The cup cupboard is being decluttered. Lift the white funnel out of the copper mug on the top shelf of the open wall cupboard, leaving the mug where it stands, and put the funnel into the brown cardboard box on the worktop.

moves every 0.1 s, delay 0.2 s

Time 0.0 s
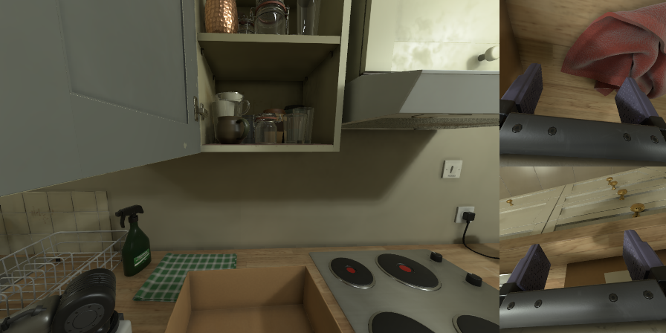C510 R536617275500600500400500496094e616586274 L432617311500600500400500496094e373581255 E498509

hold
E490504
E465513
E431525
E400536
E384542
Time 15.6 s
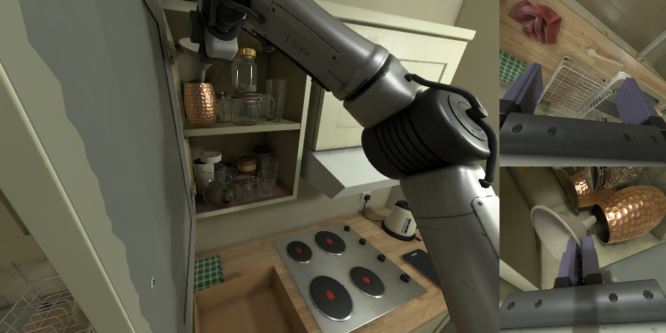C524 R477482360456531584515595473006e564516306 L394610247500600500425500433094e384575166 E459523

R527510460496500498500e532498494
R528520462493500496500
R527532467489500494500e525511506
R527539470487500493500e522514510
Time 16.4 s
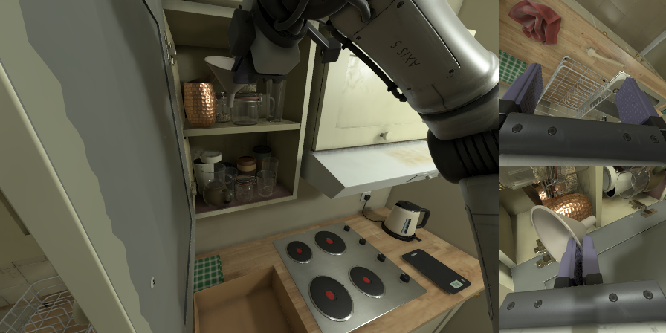C524 R498498332459547578522588458006e585520306 L394610247500600500425500433094e384575166 E459523

R507511493
R502504498498500499500
R500500500
hold
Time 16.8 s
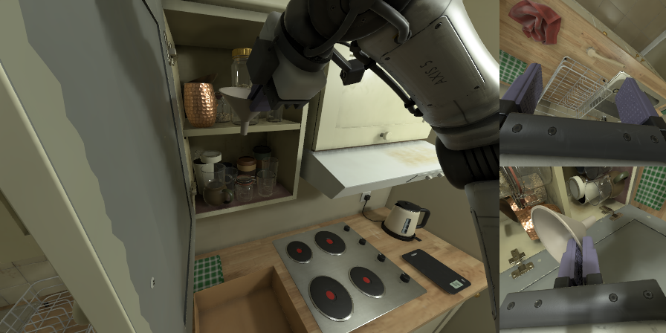C524 R504507326462558572527581449006e590523307 L394611247500600500425500433094e384575166 E459523

R500501500
R501511500499498498500
R502524501498495496500
R503538501496492495500e513518510
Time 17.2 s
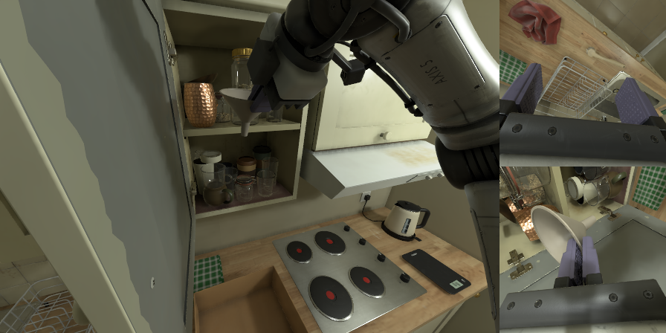C524 R504507326462559571527581448006e590523307 L394611247500600500425500433094e384575166 E459523

R503548501495490493500e516522512
R504554501494489492500e516526514
R505555502494489492500e515528514
R505556502494489492500e515529513
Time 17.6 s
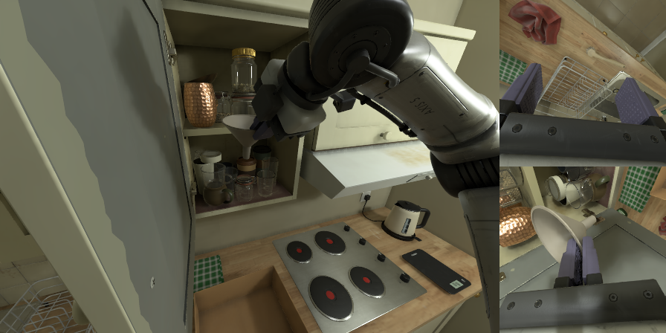C524 R505522326460565565539576448006e595530311 L394610247500600500425500433094e384575166 E459523

R505556501494489492500e513528511
R505556501494488491500e512528510
R505555501494488491500e512526508
R505555501494489492500
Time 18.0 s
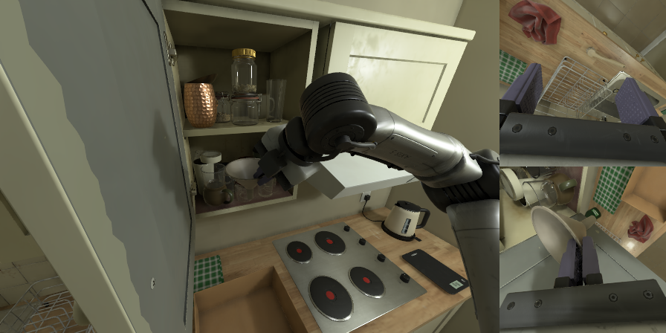C524 R507546327459575552555566449006e601542317 L394611247500600500425500433094e384575166 E459523

R505556501494489492500
R506555501494489492500
R506554501494489492500
R506555501495489492500e507520503
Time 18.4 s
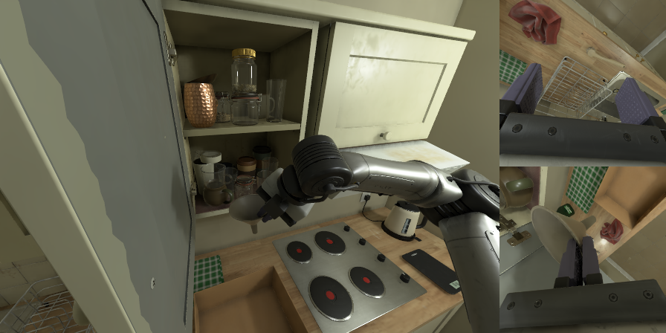C524 R509570328461584538571554455006e605553320 L394611247500600500425500433094e384575166 E459523

R506555501495489492500e505517502
R506555501494489491500
R506555501494490491500
R506555502495490491500
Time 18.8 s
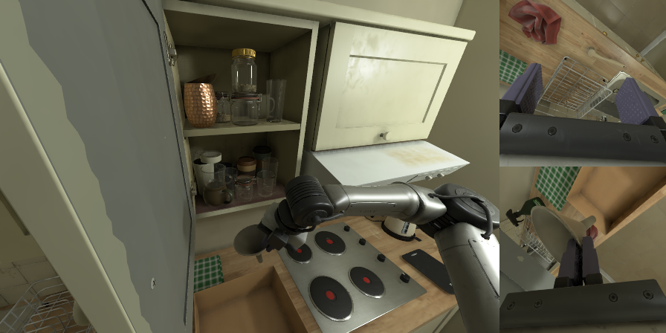C524 R512596328467591523585539465006e608564323 L394611247500600500425500433094e384575166 E459523

R507554502495491491500
R507554501495491491500e491511506
R507554501495491491500e489507506
R507554502495492490500
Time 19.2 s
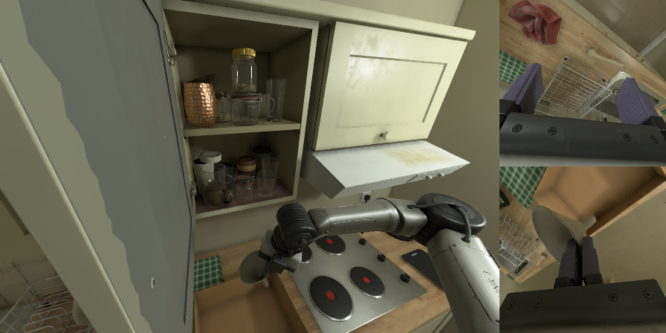C524 R514617329476596513593527474006e607570324 L394610247500600500425500433094e384575166 E459523

R507554502495493489500
R507554502496495488500
R507553502497497487500e475519512
R507553503497498486500e471520512
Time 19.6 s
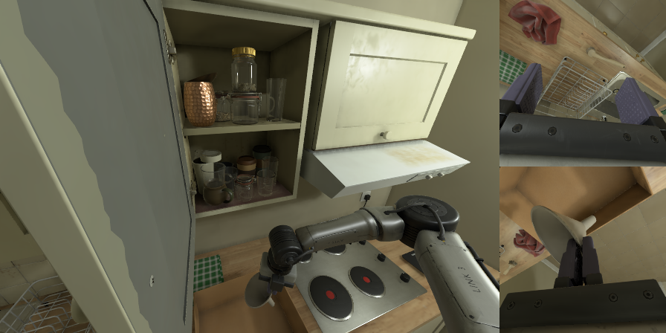C524 R517640329490599503598511485006e601573328 L394610247500600500425500433094e384574166 E459523

R507553503498499486500
R505552504499500487500e469524510
R504551504499500487500e470529507
R502550505499500489500e469528505
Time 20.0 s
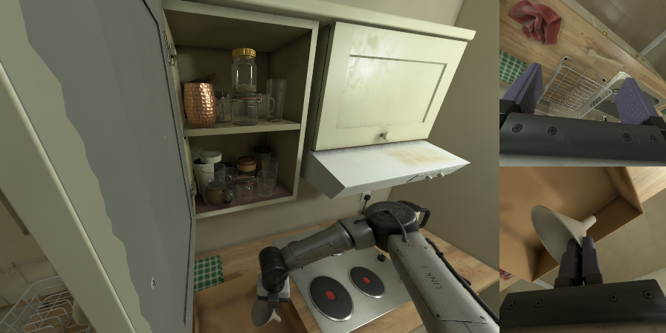C524 R520663330510600499599490488006e589581333 L394611247500600500425500433094e384575166 E459523

R500549506499500491500e466523504
R500547506499500492500
R500543505499500493500
R500532503
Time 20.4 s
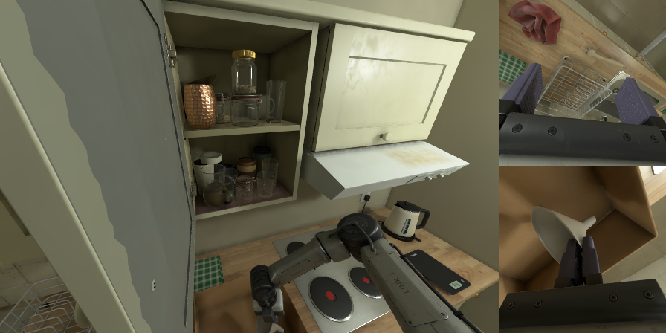C524 R521686333526596497596473488006e575593335 L394611247500600500425500433094e384575166 E459523

R499523502
R500512501
hold
hold
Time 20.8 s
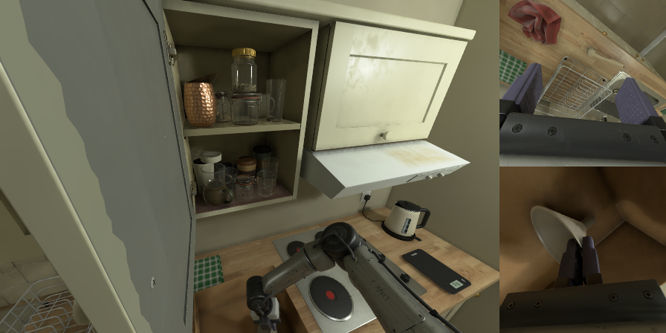C524 R521700334532594496594467489006e567601335 L394610247500600500425500433094e384575166 E459523

hold
R500500500500500500530
hold
hold
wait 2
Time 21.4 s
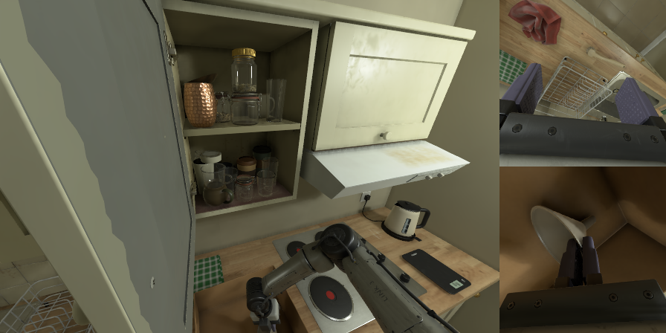C524 R521701334532595496594467489006e566602335 L394610247500600500425500433094e384575166 E459523

hold
hold
hold
R500498500500500500505
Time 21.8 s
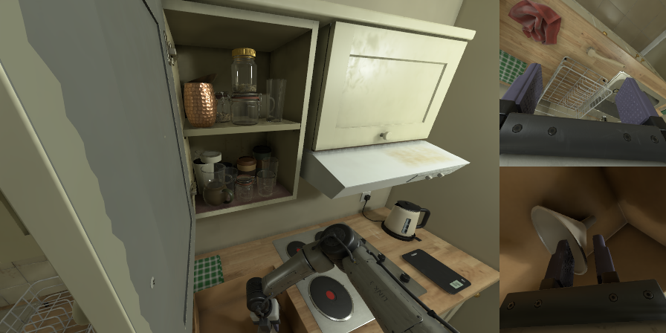C524 R521701334532595496594467489032e566602335 L394610247500600500425500433094e384575166 E459523

R497490500
R495480501500500501510
R496469499501500504500
R501462496501500508523
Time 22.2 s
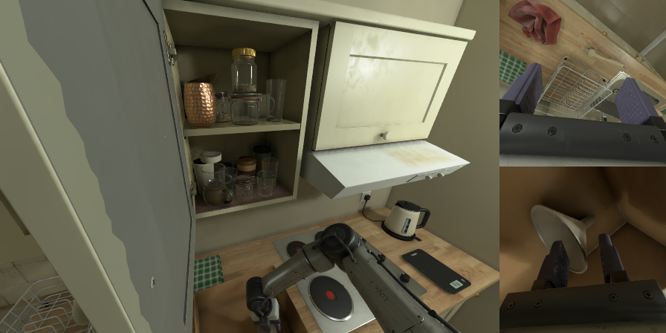C524 R521699334532595496594467489041e567601335 L394610247500600500425500433094e384575166 E459523

R507460493502500513500
R511460492502500516535e551477493
R512462491502500516500
R511465492501500514500
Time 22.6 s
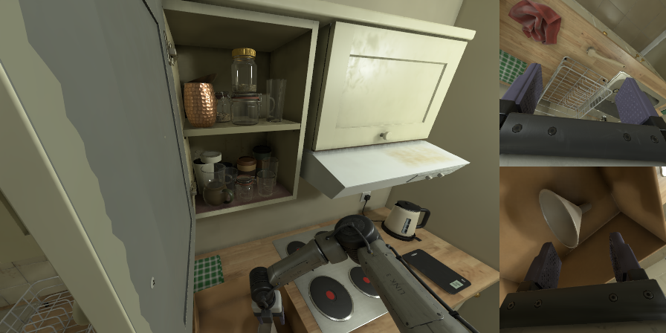C524 R521684333521598498597479488068e579593335 L394610247500600500425500433094e384575166 E459523

R508474493501500511500
R506482495501500508500
R502490498500500504500
hold
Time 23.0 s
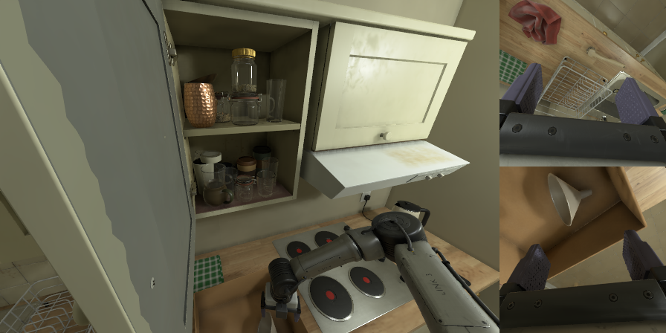C524 R525670329500600500599500488094e598587330 L394611247500600500425500433094e384575166 E459523

R500500500
hold
hold
hold
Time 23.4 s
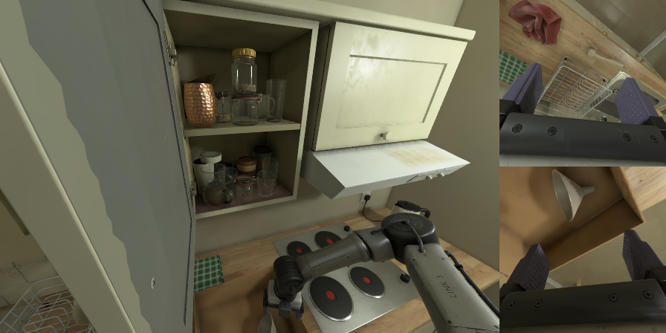C524 R526667329497600501599503488094e602586328 L394611247500600500425500433094e384575166 E459523

hold
hold
hold
hold
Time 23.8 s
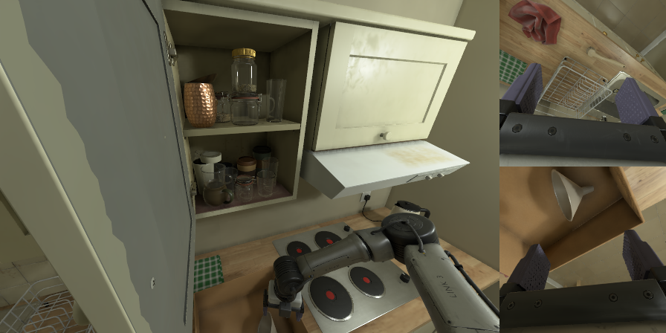C524 R526667329497600500599503488094e602587328 L394611247500600500425500433094e384575166 E459523

hold
hold
hold
hold
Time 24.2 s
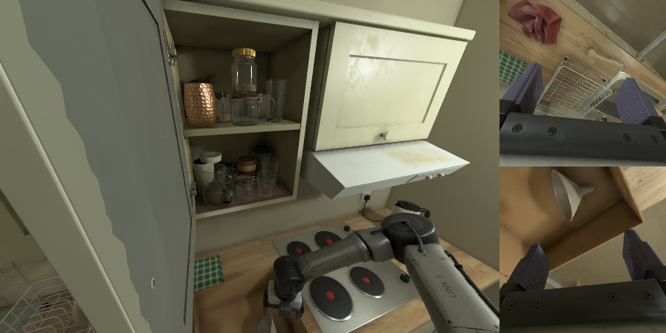C524 R526667329497600500599503488094e602587328 L394611247500600500425500433094e384575166 E459523

done
